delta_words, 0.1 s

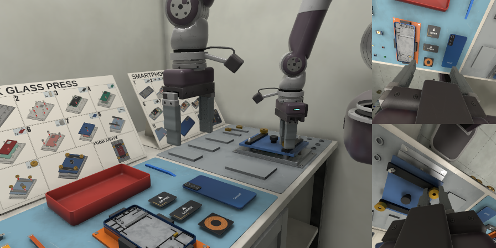R 284 258 737, -1 100 0, 1 0 -100, 25. L 4 147 502, -1 100 1, 65 0 76, 88. Base. Camera 322, -1 25 97, 100 4 0

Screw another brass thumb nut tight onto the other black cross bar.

R right 0 cw 1 close 9 L right 0 tipaway 0 B500500500
